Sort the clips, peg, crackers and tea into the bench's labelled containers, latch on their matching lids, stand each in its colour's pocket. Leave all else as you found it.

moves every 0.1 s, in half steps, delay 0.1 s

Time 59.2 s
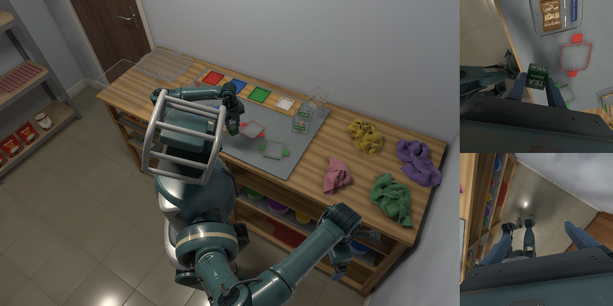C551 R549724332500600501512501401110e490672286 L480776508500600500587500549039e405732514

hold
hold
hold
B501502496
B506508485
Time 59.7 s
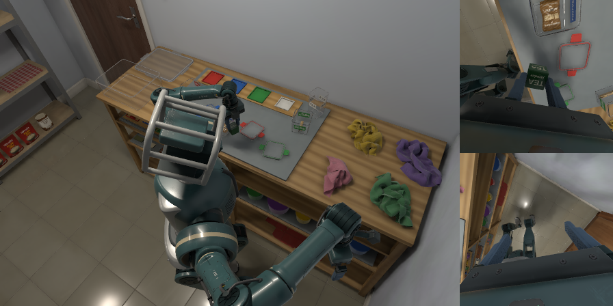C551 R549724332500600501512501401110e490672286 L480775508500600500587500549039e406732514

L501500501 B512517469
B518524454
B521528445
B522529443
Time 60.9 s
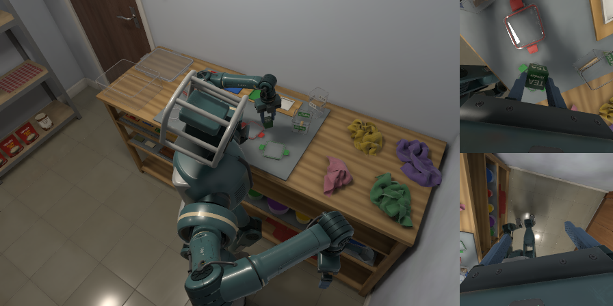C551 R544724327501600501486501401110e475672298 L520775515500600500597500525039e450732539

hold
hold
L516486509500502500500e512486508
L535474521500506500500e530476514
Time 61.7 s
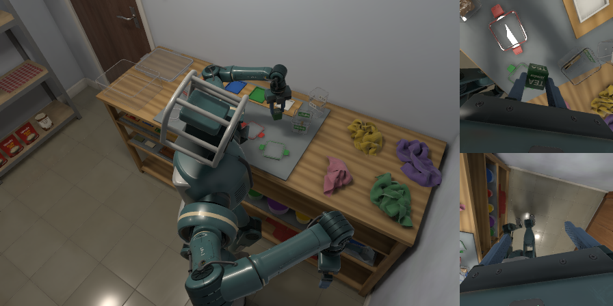C551 R544724327501600501486501401110e475672298 L534769523500600500598500518039e461728543

L593480558500514500500
L592482560501514499500
L592484560501514499500
L592484560501514499500
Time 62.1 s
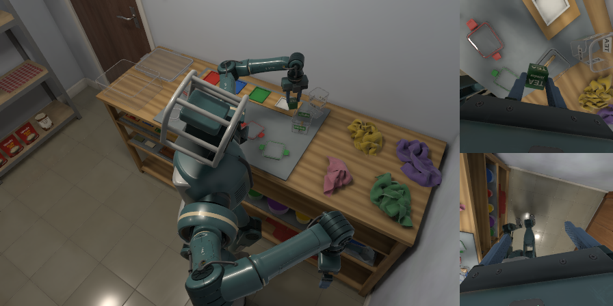C551 R544724327501600501486501401110e475672298 L554764535500600500600500508039e478725545

L593486558501514499500
L593488558501514499500
L589488557501514499500
L582488553503512500500e591484469
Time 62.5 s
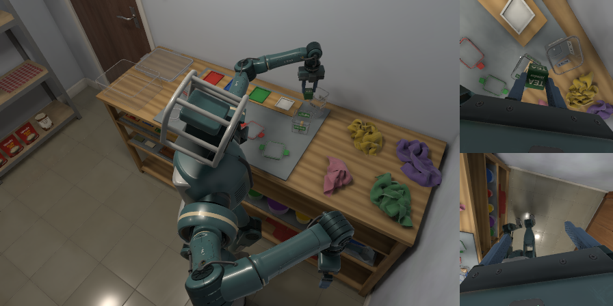C551 R544724327501600501486501401110e475672297 L573762547500600499600500498039e497723543

L564490543503510500500e574484470
L544492529501508499500e554486476
L522496517e523492486
L507498507
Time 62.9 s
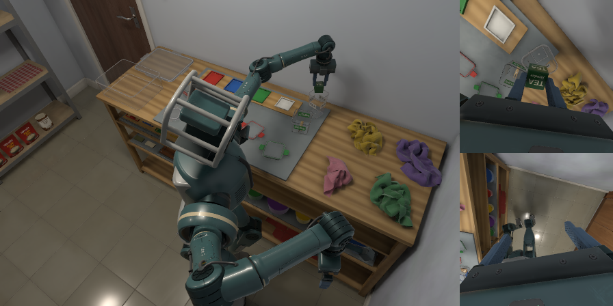C551 R544724327501600501486501401110e475673297 L585760554499600499600500491039e513720536

hold
hold
L503520508503500500500
L505540513
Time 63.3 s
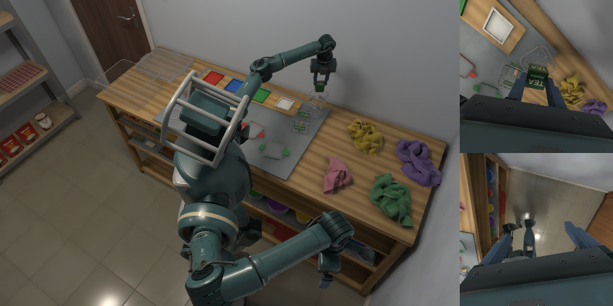C551 R544724327501600501486501401110e475673298 L586760555500600500600500491039e514720536

L505558510
L503566506
L503572503
L501572501
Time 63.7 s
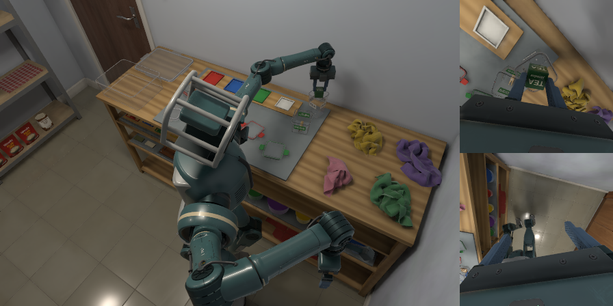C551 R544724327501600501486501401110e475673298 L587773557500600501600500491039e514723536

L500572500
L499570501
L500562500
L500552500
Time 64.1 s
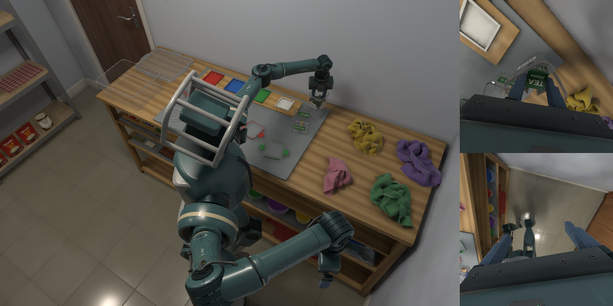C551 R544724327501600501486501401110e475673298 L587788557500600501600500491039e514727536

L500542500
L500530500500502500503
L500516500
hold
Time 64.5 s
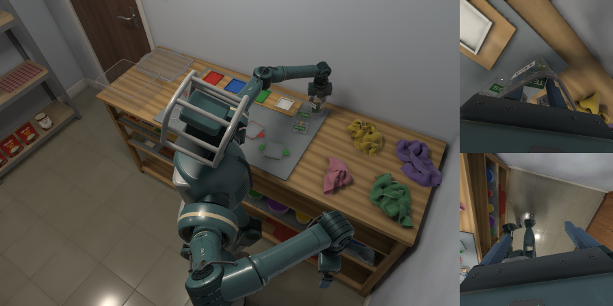C551 R544724327501600501486501401110e475673298 L587796557500600501600500490042e515729535

hold
hold
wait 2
L501478501500500500492
L500452503
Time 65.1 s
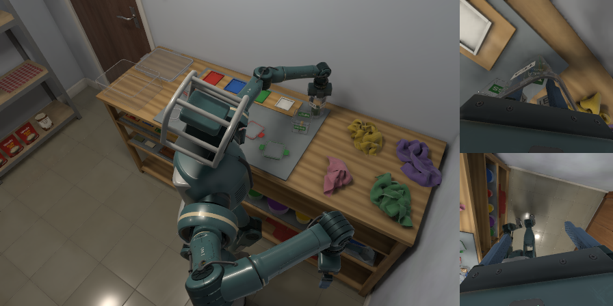C551 R544724327501600501486501401110e475673298 L587796557500600501600500490042e515729535

L499426501500500500496
L497412497
L494406492
L482414481500502500540
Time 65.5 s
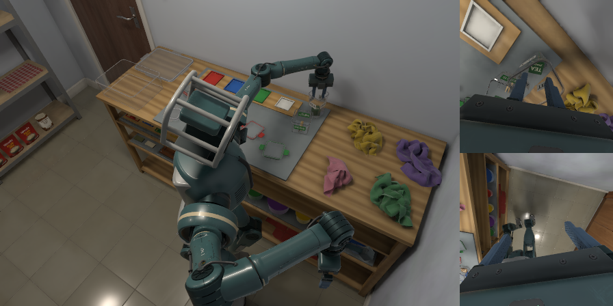C551 R544724327501600501486501401110e475673298 L586780557500600501600500490035e514726536

L456442459500506500540
L434474439500510500540
L422498428500510500540
L420512424499510501540
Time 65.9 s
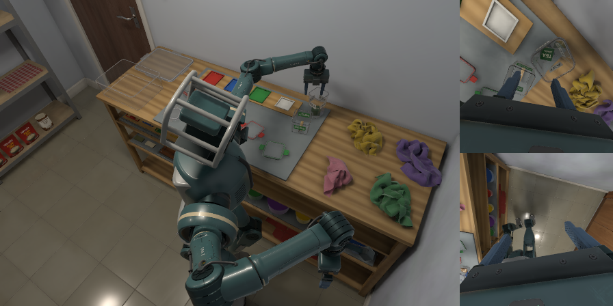C551 R544724327501600501486501401110e475673298 L576769547501600501599500485067e503724541

L420520424499510501539
L420526424499510501500
L422530425499510501500
L422534425499510501500
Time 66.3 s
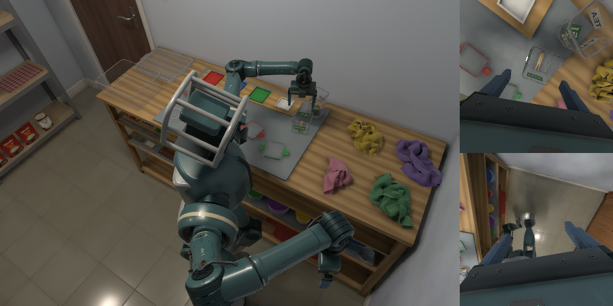C551 R544724327501600501486501401110e475673298 L559773532501600502598500478103e487725544

Re500498500 L423540427497510500500e441506500
L425544428497510500500
L428550431497510500500
L431556434497510503500
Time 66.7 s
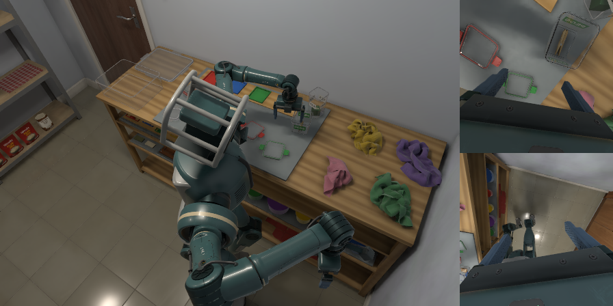C551 R544724327501600501486501401110e475672298 L543782517501600501596499471110e474725545

L440562442499510501500
L448564453499508501500
L466558469
L484544485e504502501
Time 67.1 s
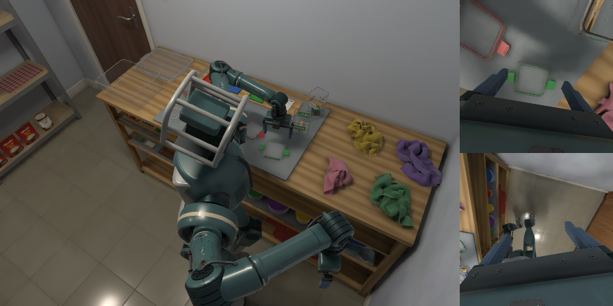C551 R544724327501600501486501401110e475672298 L531795506500600501594500465110e468724544

L494524495e504506501
L499508499
hold
hold
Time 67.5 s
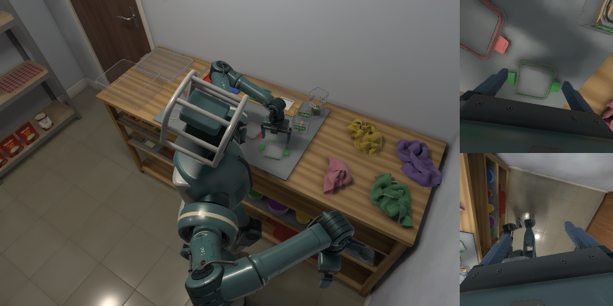C551 R544724327501600501486501401110e475672298 L529799505500600500594500465110e468724544

L501520501500502500500
L502540504
L503544503
L501536501
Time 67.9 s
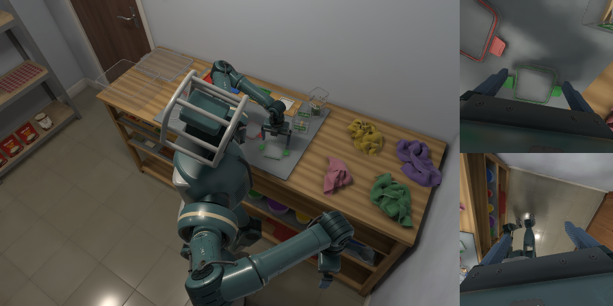C551 R544724327501600501486501401110e475672298 L530804505500600500594500465110e470724544

L501528501
L500524500
L500514500
hold
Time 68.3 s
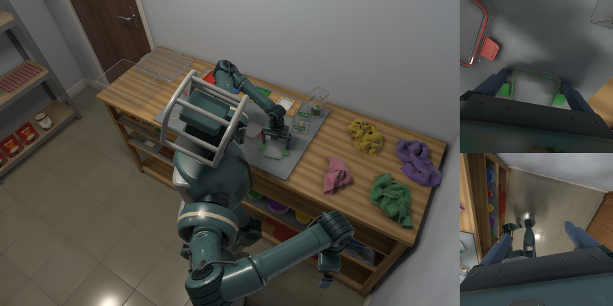C551 R544724327501600501486501401110e475672298 L530810506500600500594500465110e473724545

L500500500
L500500500500500500460
L500500500500500500460
L500500500500500500460
L500500500500500500460
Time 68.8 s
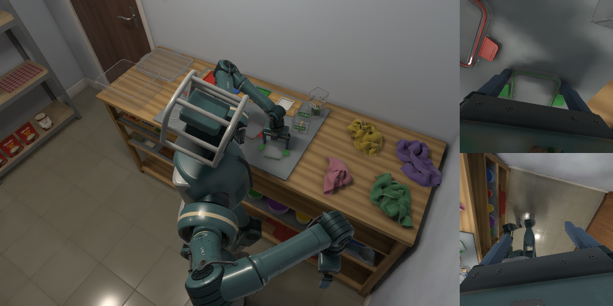C551 R544724327501600501486501401110e475672298 L530811506500600500594500465099e474724545

L500500500500500500490
L500500500500500500490
L500500500500500500490
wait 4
L501476501
L503450503
L515428511e476504497
